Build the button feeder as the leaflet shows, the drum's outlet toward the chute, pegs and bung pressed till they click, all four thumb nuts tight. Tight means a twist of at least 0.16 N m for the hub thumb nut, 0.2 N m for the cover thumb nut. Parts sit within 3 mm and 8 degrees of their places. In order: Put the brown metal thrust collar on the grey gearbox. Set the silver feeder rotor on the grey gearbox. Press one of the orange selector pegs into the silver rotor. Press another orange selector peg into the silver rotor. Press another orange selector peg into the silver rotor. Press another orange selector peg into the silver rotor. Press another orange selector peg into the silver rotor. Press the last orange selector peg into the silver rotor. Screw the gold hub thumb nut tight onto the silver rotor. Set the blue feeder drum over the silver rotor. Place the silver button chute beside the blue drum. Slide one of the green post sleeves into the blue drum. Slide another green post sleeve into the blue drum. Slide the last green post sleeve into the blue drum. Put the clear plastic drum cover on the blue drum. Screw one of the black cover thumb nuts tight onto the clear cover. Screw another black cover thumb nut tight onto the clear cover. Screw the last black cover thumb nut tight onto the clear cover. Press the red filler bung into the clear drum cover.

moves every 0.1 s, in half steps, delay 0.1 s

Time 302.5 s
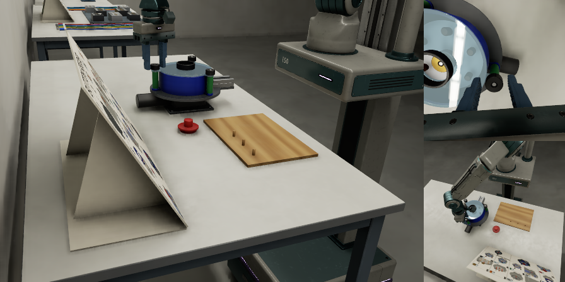C525 R460580541501600500438501421041e528473514

R500498500498390499500
R500500500498390499500e494476534
R499500502500392500500
R500500500500392500500
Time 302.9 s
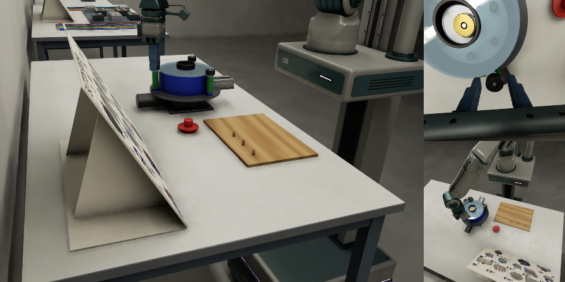C525 R460580541501600500516500401041e527468522

R502500501499392497500
R500500500499390497500e494486536
R498500499500390500500
R501500498500392500500
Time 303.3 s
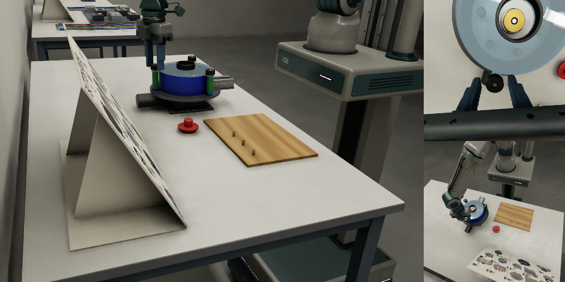C525 R460580541501600500584499445041e526464530

R502500501498398499500
R500500500498434499500
R500500500500476500460
hold
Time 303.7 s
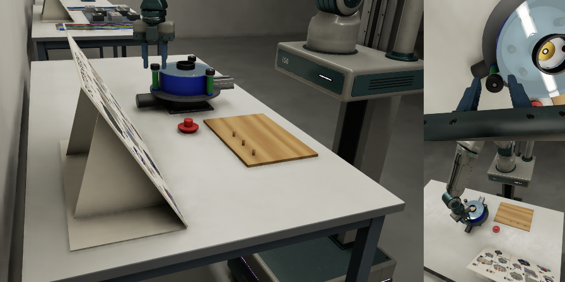C525 R460580541501600500600499502040e525462536

R500500500500510500500
R500500500500550500500e504508476
R500500500500590500500
R500500500502608501500
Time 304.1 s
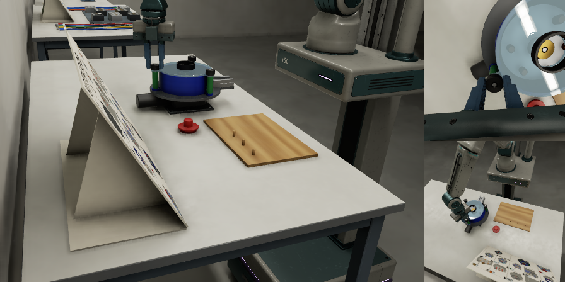C525 R460580541501600500597499477026e525463532

R500500500502610501500
R500498500501610503500e507518456
R500498500501610503500
R500498500502610501500
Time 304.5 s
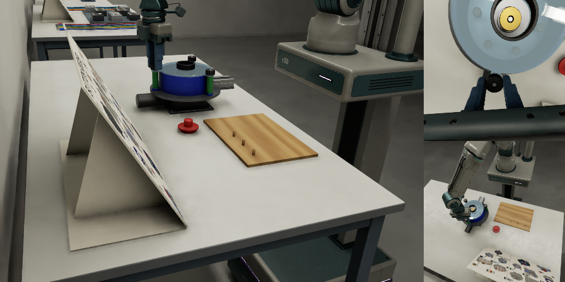C525 R460580541501600499549499413026e527467524

R499498502502610501500
R499498502504608501500e507526456
R499498502504608501500
R500498500504610501500
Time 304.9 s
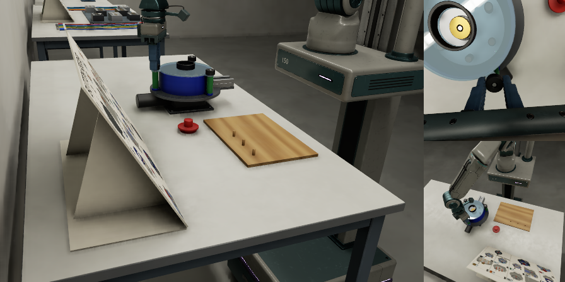C525 R460580541501600499469500405026e528472516

R500498500502610501500
R500498500502610501500e504532463
R500498500502610501500
R500498500502610501500
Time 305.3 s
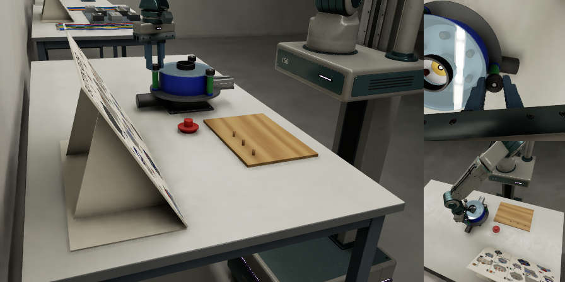C525 R460580541501600499409500459025e529478508

R500498500502610501500e504532470
R500498500502610501500
R500498500502610501500
R500498500502610501500e504530476
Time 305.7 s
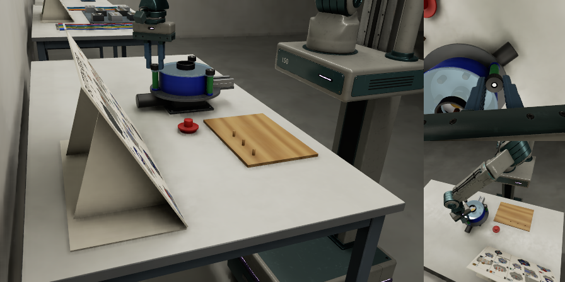C525 R460580541501600500408501540025e530484503

R500496500501610503500
R500496500503610503500e506530477
R500496500504610501500
R500496500502610501500e502530482
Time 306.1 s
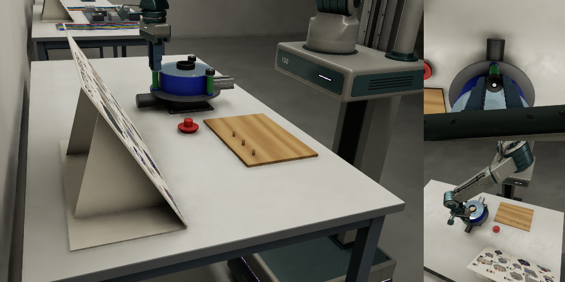C525 R460580541501600499468501595025e530491499

R500496500502602501500
R500496500502564501500
hold
hold
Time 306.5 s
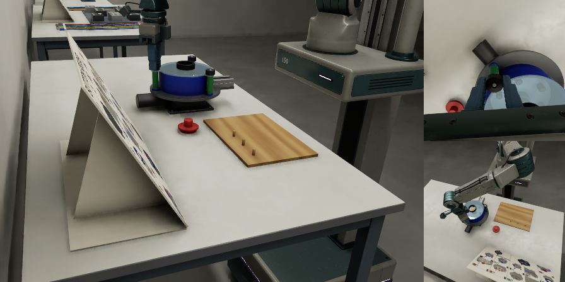C525 R460580541501600499526500596025e530494497

hold
R500496500502498501515
R500496500502488501500
R500498500500452500500e501492504
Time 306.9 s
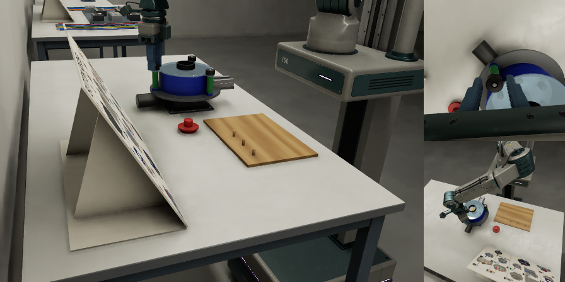C525 R460579541501600500523500597040e531494497

R499502502500416500500
R501502503501402498500
R502500501501398498500e497476514
R500500500498398499500
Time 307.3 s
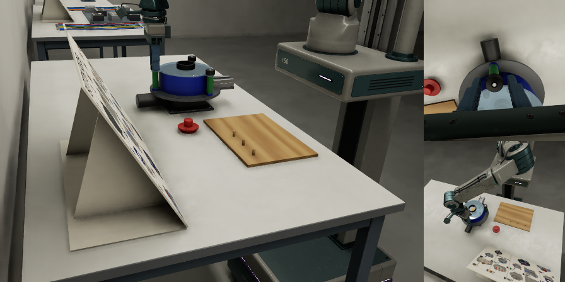C525 R460580541501600500456500590040e530489499

R500500500498398499500e498474518
R501500503500398500500
R500500500501398498500
R500500500499398497500e495476520
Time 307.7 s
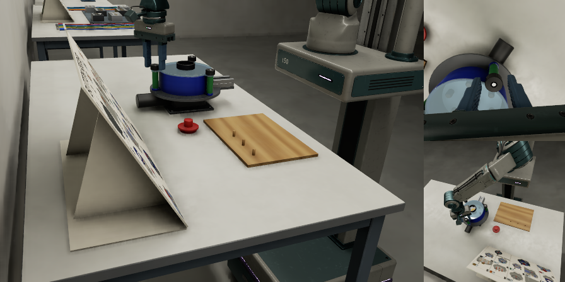C525 R460580541500600500406500534040e530483504

R499500502499398497500
R500500500498398499500
R500498500498398499500
R502498501500398500500e498476525
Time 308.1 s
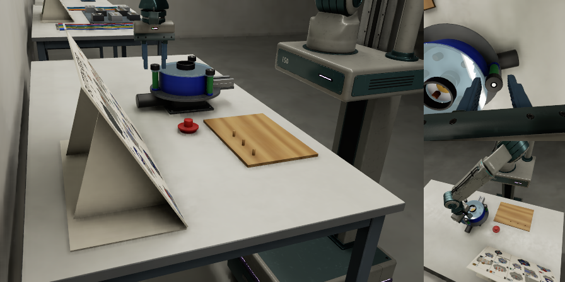C525 R460580541501600500409501458040e529477509

R500500500500398500500
R501500498501398498500
R499500502499398497500e496478530
R500500500498398499500
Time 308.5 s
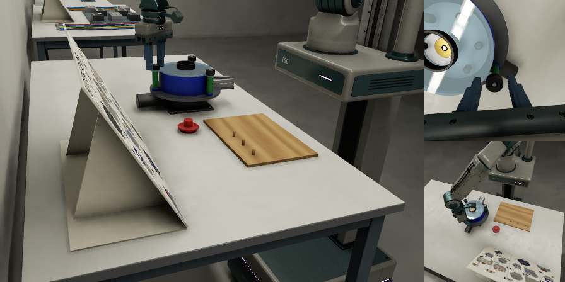C525 R460580541501600500464500407040e528472515

R500500500498398499500
R500498500500398500500
R500500500500400500500e496482530
R501500498501398498500
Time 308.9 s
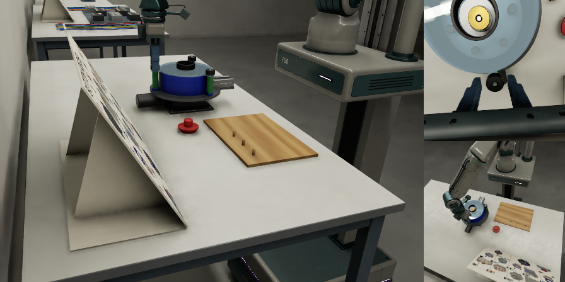C525 R460580541500600500539500408040e527467523

R500500500501398498500
R499500502498398499500e494486536
R499500502498406499500
R503500499500440500500
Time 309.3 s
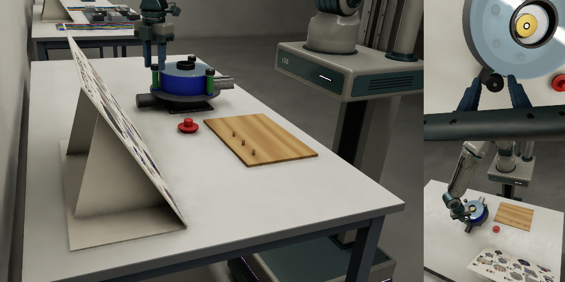C525 R460580541500600500594500465040e526464531

R501500498500476500460
R500500500
R499500502500510500500
R499500502500550500500
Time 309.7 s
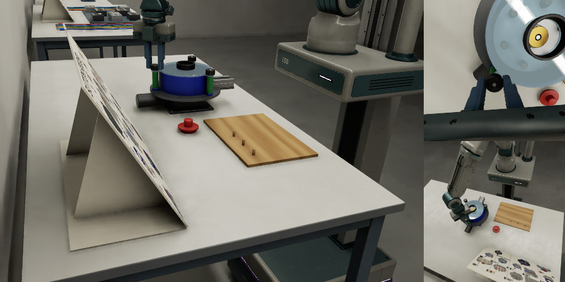C525 R460580541500600500594500467026e526464531

R499500502500588500500
R500500500502606501500e506518460
R500500500502608501500
R500500500502608501500
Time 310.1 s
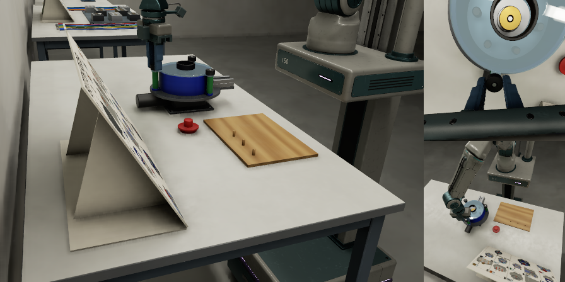C525 R460580541501600500549499413026e527467525

R500498500502608501500e507522456
R499498502502606501500
R499498502504606501500
R499498502504608501500
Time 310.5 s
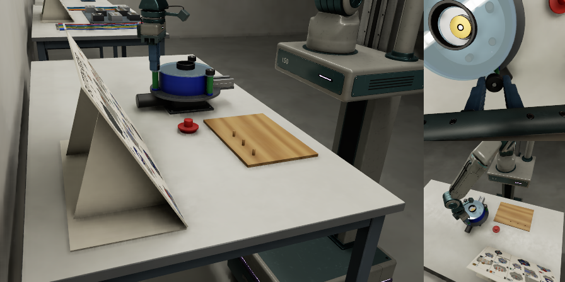C525 R460580541501600499470499405026e527471517

R500498500504608501500e508530460
R500498500502606501500
R500498500502606501500
R500498500502608501500e506530466
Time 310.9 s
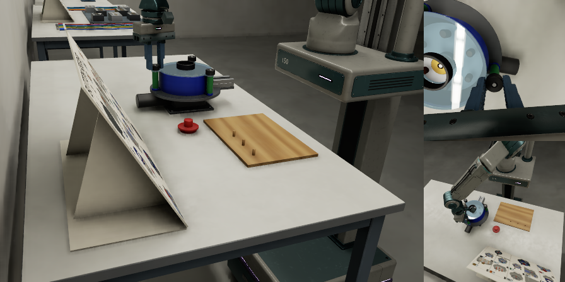C525 R460580541501600499410500456026e529477510

R500498500502608501500
R500498500502608501500
R500498500502608501500e505530472
R500498500502606501500
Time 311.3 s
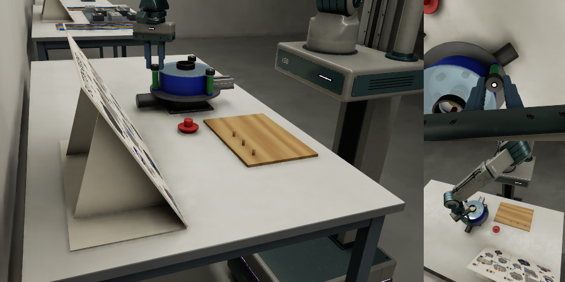C525 R460580541501600499406501535026e529484503

R500498500502606501500e504532476
R498498499501608503500
R498498499503604503500
R498498499504584501500
